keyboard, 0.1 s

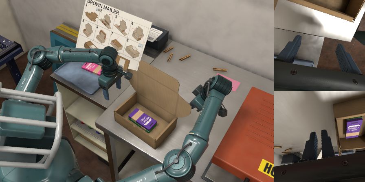R 227 875 706, -24 91 35, -67 10 -74, 10. L -111 928 822, 1 100 0, -59 0 -81, 72. Base. Camera 1041, 0 75 66, 100 0 0

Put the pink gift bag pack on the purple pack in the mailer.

L> a16 w16 x6
